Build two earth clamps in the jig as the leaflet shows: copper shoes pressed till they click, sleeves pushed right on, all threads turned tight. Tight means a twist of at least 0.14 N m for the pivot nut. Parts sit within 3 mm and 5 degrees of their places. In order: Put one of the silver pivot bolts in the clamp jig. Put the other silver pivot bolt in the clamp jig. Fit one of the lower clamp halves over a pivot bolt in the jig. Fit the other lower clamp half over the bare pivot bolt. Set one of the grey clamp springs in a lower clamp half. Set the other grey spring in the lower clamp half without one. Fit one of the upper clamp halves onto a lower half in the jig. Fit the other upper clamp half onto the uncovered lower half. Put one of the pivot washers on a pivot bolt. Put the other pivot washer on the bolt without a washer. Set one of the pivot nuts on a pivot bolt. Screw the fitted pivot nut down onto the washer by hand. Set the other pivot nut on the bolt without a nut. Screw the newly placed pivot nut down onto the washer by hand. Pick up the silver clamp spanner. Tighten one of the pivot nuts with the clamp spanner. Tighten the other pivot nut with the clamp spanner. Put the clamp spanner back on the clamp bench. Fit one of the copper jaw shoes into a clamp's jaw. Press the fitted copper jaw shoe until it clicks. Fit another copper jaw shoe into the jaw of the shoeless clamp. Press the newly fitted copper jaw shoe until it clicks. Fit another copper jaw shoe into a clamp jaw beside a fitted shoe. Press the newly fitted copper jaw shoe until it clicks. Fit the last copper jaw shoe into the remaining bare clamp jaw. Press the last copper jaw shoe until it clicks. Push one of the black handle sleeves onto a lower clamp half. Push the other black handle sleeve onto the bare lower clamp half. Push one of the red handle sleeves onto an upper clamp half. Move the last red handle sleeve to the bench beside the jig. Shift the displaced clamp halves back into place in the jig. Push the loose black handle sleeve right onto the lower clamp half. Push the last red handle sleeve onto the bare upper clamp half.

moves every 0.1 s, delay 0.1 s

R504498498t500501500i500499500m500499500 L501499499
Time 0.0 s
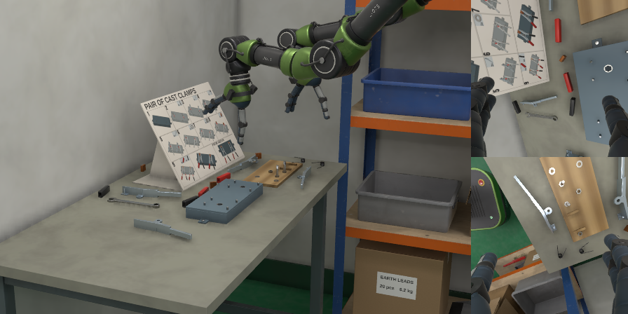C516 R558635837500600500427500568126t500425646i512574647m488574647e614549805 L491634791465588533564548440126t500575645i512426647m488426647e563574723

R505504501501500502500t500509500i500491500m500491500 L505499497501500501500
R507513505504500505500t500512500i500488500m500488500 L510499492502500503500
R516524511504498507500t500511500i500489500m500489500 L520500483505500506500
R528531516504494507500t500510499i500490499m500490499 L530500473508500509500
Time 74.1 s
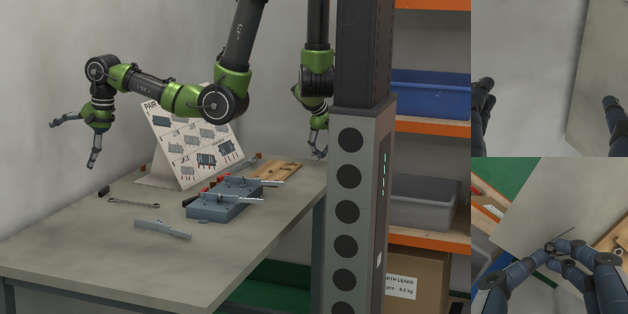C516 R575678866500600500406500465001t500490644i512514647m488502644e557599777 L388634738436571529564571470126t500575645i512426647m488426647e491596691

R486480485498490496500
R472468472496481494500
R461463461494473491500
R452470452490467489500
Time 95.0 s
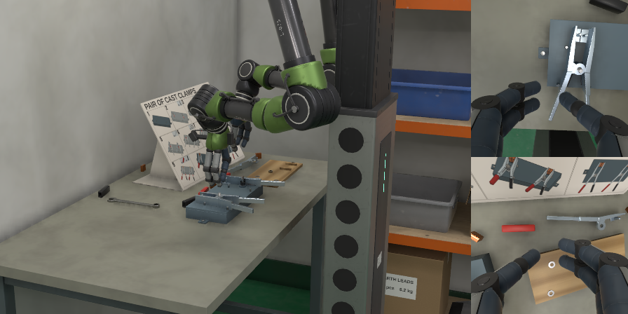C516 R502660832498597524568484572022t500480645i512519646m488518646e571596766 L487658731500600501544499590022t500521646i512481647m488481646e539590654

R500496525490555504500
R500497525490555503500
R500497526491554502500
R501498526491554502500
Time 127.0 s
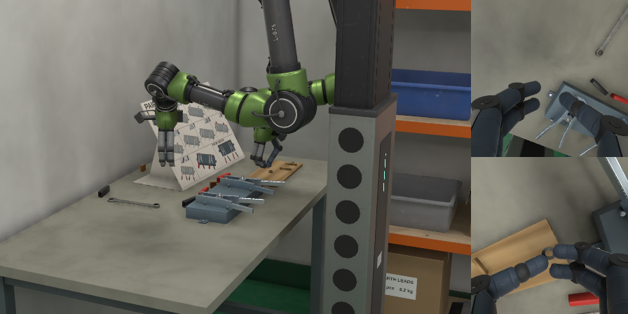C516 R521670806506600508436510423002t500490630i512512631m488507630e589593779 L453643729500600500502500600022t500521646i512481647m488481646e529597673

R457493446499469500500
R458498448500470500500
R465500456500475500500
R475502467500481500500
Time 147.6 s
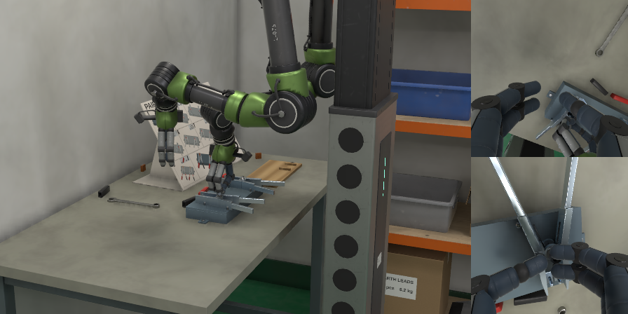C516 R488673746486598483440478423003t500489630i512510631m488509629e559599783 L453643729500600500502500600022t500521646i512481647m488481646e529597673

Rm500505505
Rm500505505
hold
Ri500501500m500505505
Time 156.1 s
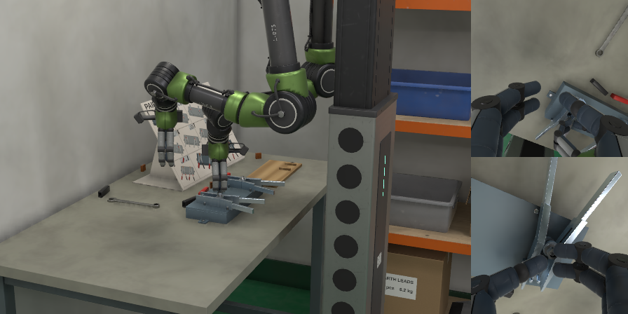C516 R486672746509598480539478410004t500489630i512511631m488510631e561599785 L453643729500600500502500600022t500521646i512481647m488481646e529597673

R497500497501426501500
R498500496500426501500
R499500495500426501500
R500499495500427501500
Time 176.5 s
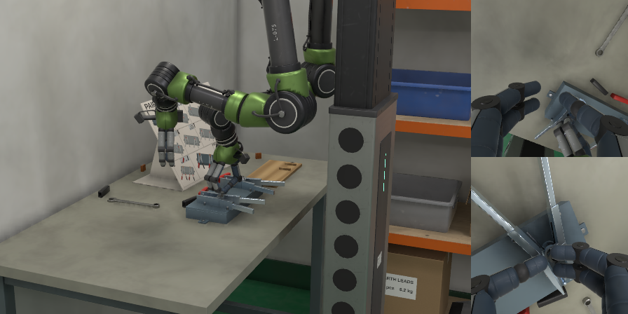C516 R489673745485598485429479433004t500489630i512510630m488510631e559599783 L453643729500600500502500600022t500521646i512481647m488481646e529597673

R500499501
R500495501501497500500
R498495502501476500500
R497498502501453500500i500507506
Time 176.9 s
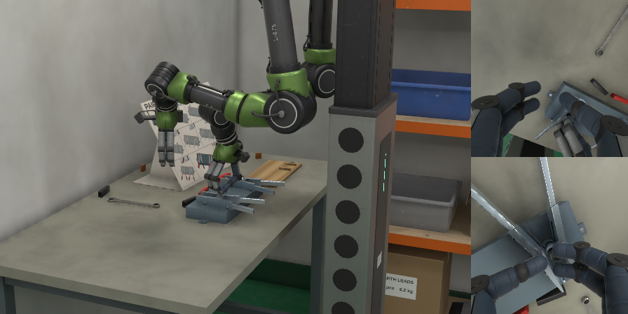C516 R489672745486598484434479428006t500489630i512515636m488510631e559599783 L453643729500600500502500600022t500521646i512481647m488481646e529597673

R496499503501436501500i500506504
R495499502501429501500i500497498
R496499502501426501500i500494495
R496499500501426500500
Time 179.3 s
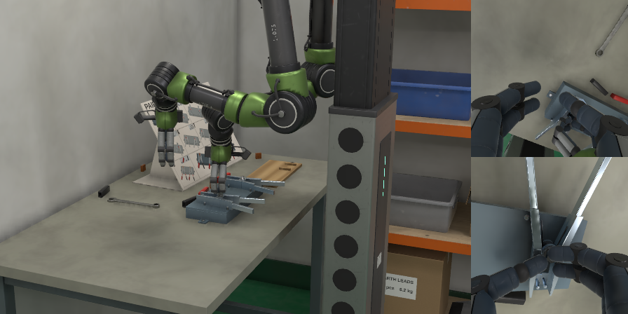C516 R488674745492597479466477409002t500489630i512507628m488510631e560599783 L453643729500600500502500600022t500521646i512481647m488481646e529597673

R506503500502551499500i500508507
R504502501502528499500
Ri500508507
R501503501i500508508
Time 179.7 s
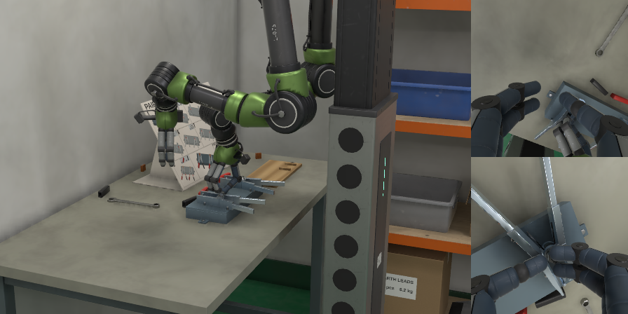C516 R489673745484598485430479432003t500489630i512509629m488510631e559599783 L453643729500600500502500600022t500521646i512481647m488481646e529597673

hold
Ri500508508
hold
R500500501i500509509
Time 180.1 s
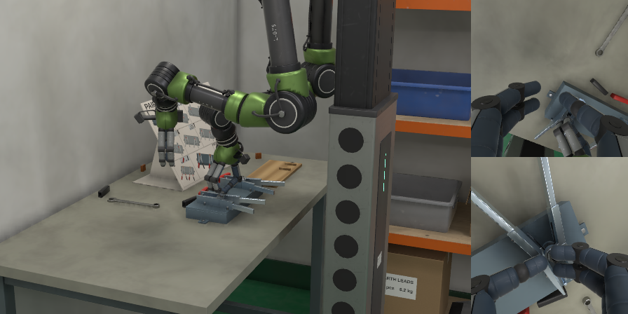C516 R489673745485598485429479433003t500489630i512509629m488510631e559599783 L453643729500600500502500600022t500521646i512481647m488481646e529597673

R500496501
R499495502501485500500
R498497502501462500500
R496498503501441500500i500505503
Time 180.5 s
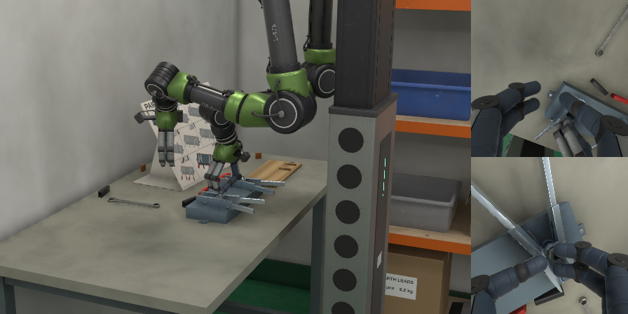C516 R488672745489598481448478417007t500489630i512516637m488510631e559599783 L453643729500600500502500600022t500521646i512481647m488481646e529597673

R495499503501431500500i500502501
R495499502501427500500i500495495
R496499501501426500500i500493494
R496499499501426501500
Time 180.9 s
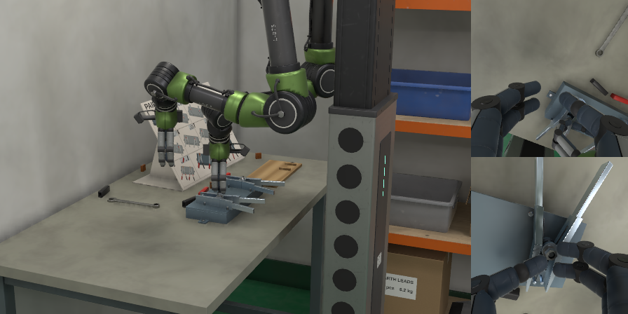C516 R487672746504598479518478404005t500489630i512513633m488510631e561599784 L452643729500600500502500600022t500521646i512481647m488481646e529597673

R497499498501426501500i500497497
R497500497500426501500
R498500496500426501500i500499499
R499500496500426501500
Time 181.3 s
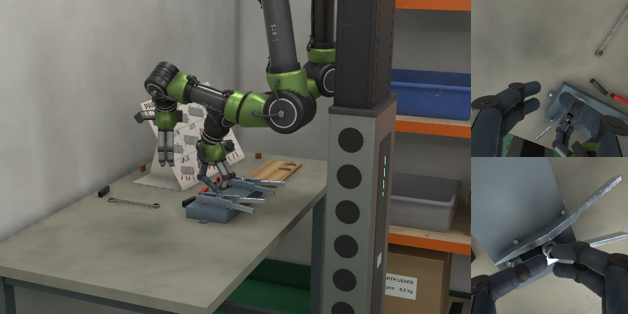C516 R486672745519598489585478452004t500489630i512511631m488510631e563599786 L453643729500600500502500600022t500521646i512481647m488481646e529597673

R500499495500426501500
R499502496500442502500
R499507498500465502500
R500509501500501501500
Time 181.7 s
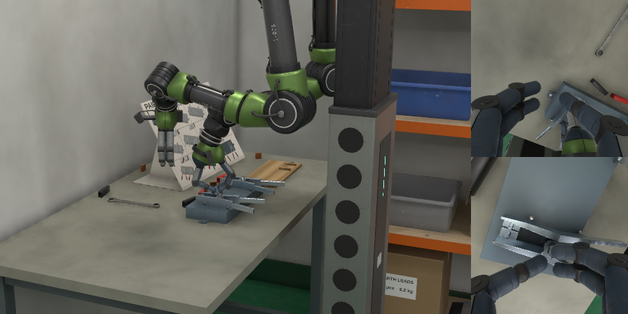C516 R485672744520598504596479519004t500489630i512510631m488510631e565598786 L453643729500600500502500600022t500521646i512481647m488481646e529597673

R501507504500534500500
R502504506500559500500
R502504506500570500500
R503503506500575500500
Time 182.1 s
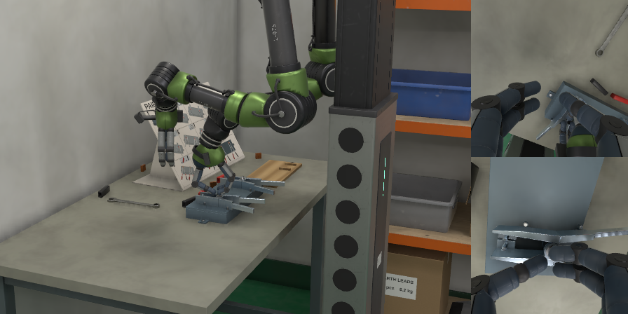C516 R486674745520598493593479470002t500489630i512507627m488510631e564598786 L453643729500600500502500600022t500521646i512481647m488481646e529597673

R504503506500576500500
R505503506501576500500
R506503505502575500500i500504505
R507503503502575500500
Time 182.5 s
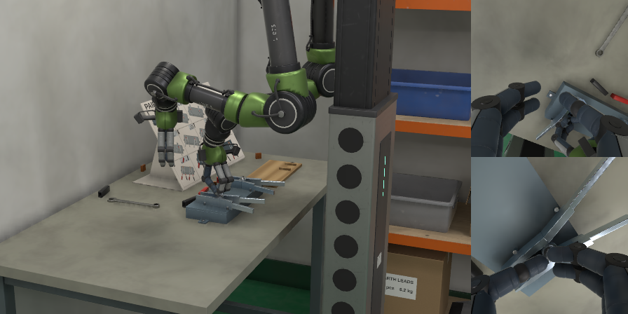C516 R486674745508598479537478410002t500489630i512506626m488510631e561599784 L453643729500600500502500600022t500521646i512481647m488481646e529597673

R508503502501575499500i500506506
R508503501501576499500i500507507
R508504500501575499500
R506504500502560499500i500508508
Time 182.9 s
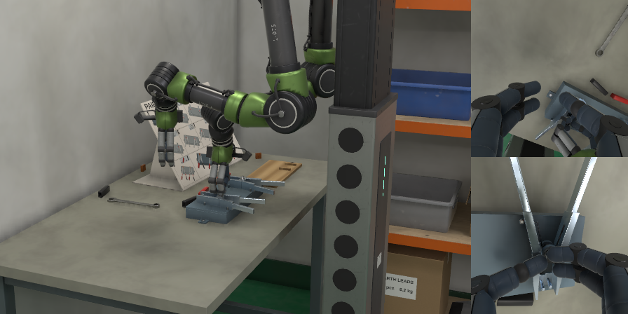C516 R488674745488597481446478419002t500489630i512507626m488510631e559599783 L453643729500600500502500600022t500521646i512481647m488481646e529597673

R504503501502537499500
R502503501501516499500i500509509
Ri500509510
R501504501i500510510
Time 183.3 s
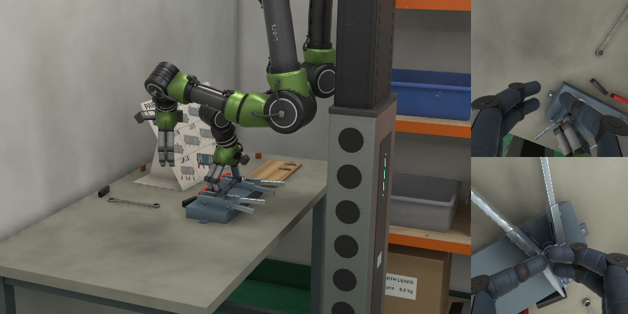C516 R489674745485598485429479432003t500489630i512508627m488510631e559599783 L453643729500600500502500600022t500521646i512481647m488481646e529597673

Ri500511511
Ri500512511
R501503501i500512511
R501498501i500513511
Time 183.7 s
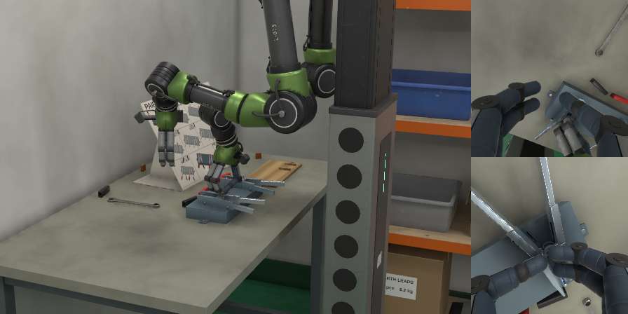C516 R489673745485598485429479433003t500489630i512508629m488510631e559599783 L453643729500600500502500600022t500521646i512481647m488481646e529597673

R500494501501495500500i500513511
R498495502501474500500i500513510
R496498502501452500500i500511507
R495500503501436501500i500506503
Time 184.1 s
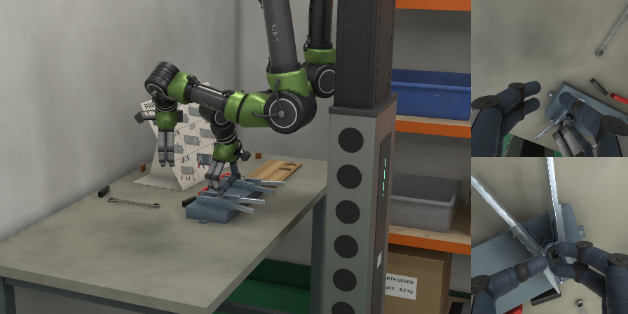C516 R488672745489598481448478417009t500489630i512520639m488510631e559599783 L453643729500600500502500600022t500521646i512481647m488481646e529597673

R495500502501429501500i500494495
R496499502501427501500i500490492
R496499500501426501500i500490493
R496499499501426501500i500495496
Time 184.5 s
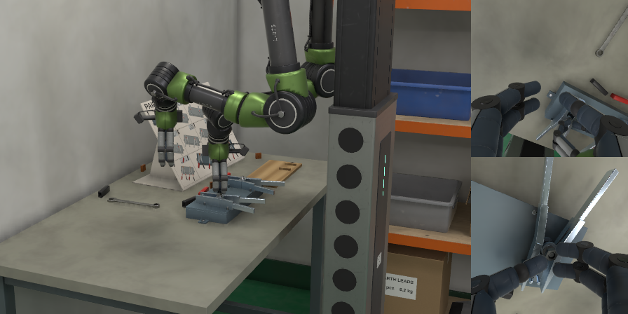C516 R487672746508598480538478410005t500489630i512512632m488510631e561599784 L453643729500600500502500600022t500521646i512481647m488481646e529597673

R497500498501432501500
R498505499501453501500i500499499
R500509500501481501500
R502508501500519500500
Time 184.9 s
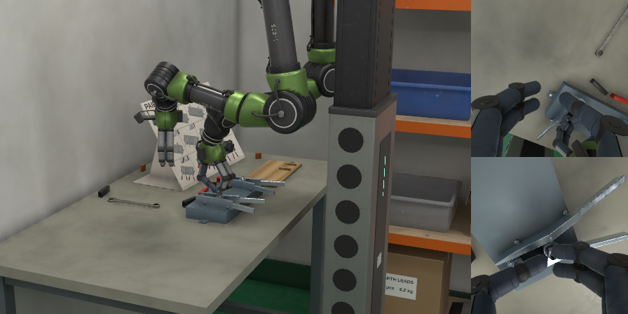C516 R486673745516598487576479439004t500489630i512510630m488510631e563599785 L453643729500600500502500600022t500521646i512481647m488481646e529597673

R505506502500548500500
R506505503500566500500
R507504503500572500500
R507504503501574500500
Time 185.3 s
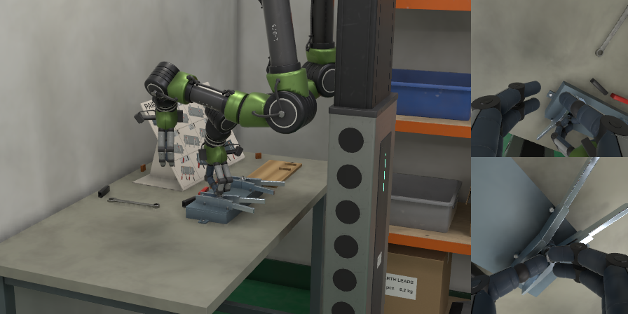C516 R487674745503598478516478404002t500489630i512507626m488510631e561599784 L453643729500600500502500600022t500521646i512481647m488481646e529597673

R507504501501575499500
R508504500501575499500i500504505
R508504499501570499500
R507503500501549499500i500506506
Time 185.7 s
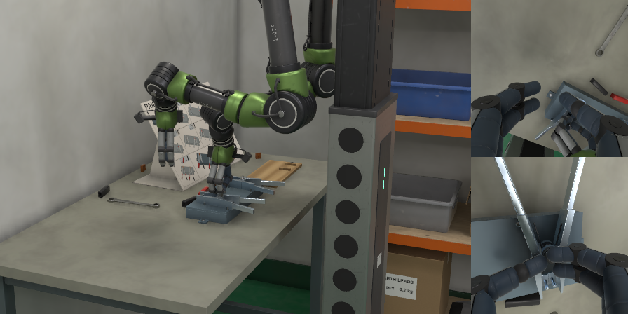C516 R488674745487598482446478419002t500489630i512506626m488510631e559599783 L453643729500600500502500600022t500521646i512481647m488481646e529597673

R504503501
Ri500507508
Ri500507508
Ri500508509
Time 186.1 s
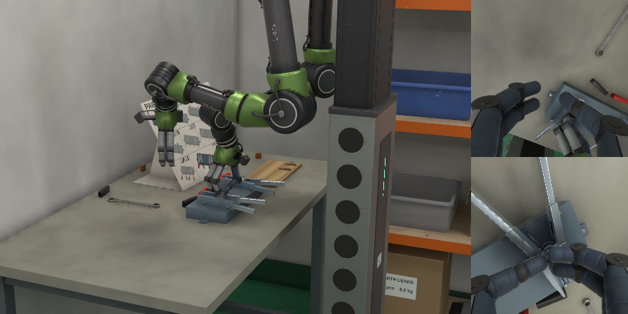C516 R489674745484598485430479432002t500489630i512507627m488510631e559599783 L453643729500600500502500600022t500521646i512481647m488481646e529597673

Ri500509509
R501502501i500510510
R501499501
R501493500i500511510
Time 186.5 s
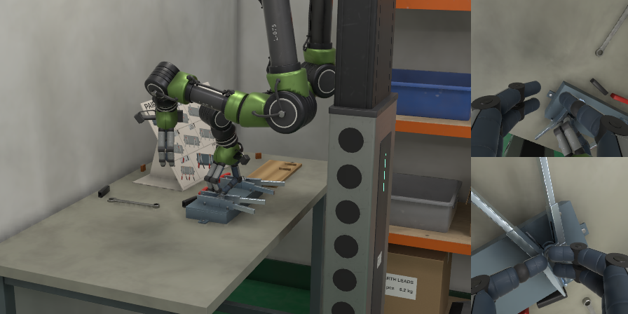C516 R489673745485598485430479432003t500489630i512509630m488510631e559599783 L453643729500600500502500600022t500521646i512481647m488481646e529597673

R501487500i500512510
R501486500
R501489501500501500500i500503502
Ri500495497
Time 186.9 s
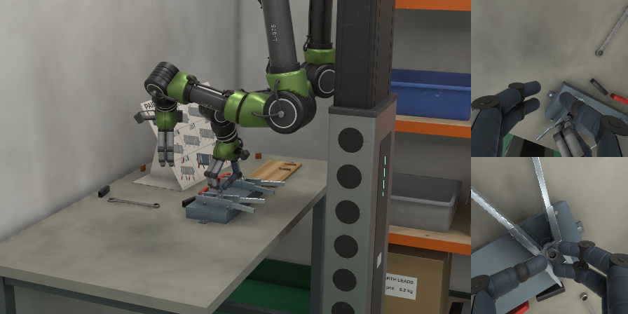C516 R489669745485598485429479432008t500489630i512519638m488510631e559599783 L452643729500600500502500600022t500521646i512481647m488481646e529597673

Ri500494496
R501499500i500494495
Ri500495495
hold
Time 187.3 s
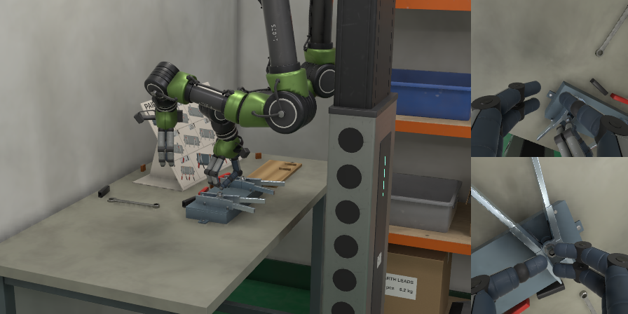C516 R489669746484598485429479433005t500489630i512512633m488510631e560599783 L453643729500600500502500600022t500521646i512481647m488481646e529597673

hold
R501499500 L501499500
R501494500e500494500 L501494500e500494500
R501485500e500485500 L501485500e500485500
R501477500e500477500 L501477500e500477500
